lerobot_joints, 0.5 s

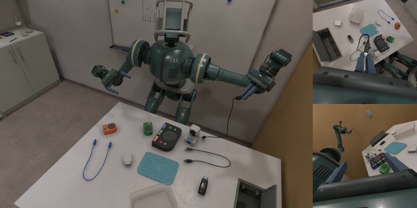R joints 3 35 18 130 -61 78 -18, 333 -166 275, 14 99 -8, 89 -16 -42, 110. L joints -36 81 90 100 -64 111 -23, 307 470 400, 48 -41 -78, -65 -76 0, 6. Torso joints 241. Base. Camera 1086 403 907, -70 -32 -64, -44 90 3
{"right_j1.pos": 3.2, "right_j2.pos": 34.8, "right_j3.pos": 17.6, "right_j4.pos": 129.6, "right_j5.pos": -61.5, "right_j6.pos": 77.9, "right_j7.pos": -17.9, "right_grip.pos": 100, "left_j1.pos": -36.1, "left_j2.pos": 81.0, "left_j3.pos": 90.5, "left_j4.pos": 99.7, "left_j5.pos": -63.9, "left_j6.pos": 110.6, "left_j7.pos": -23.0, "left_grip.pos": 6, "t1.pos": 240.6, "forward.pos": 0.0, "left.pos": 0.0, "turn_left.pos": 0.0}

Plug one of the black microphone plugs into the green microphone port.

{"right_j1.pos": 3.2, "right_j2.pos": 34.8, "right_j3.pos": 17.7, "right_j4.pos": 129.6, "right_j5.pos": -61.4, "right_j6.pos": 77.9, "right_j7.pos": -17.9, "right_grip.pos": 100, "left_j1.pos": -29.2, "left_j2.pos": 99.5, "left_j3.pos": 91.9, "left_j4.pos": 81.3, "left_j5.pos": -61.1, "left_j6.pos": 113.5, "left_j7.pos": -17.8, "left_grip.pos": 0, "t1.pos": 240.7, "forward.pos": 0.0, "left.pos": 0.0, "turn_left.pos": 0.0}
